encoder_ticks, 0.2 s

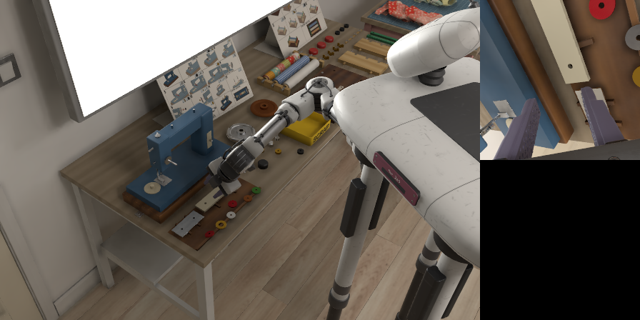R joints 8 90 -101 124 52 -82 12, 576 372 115, 46 24 -85, -81 -27 -52, 44. Torso joints 636. Base. Camera -520 745 1266, 69 -29 -66, -39 -92 0
2137,3066,899,3458,2636,1114,2184,44,636,0,0,2048

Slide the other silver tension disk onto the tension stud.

2140,3065,915,3433,2749,1115,2102,44,636,0,0,2048
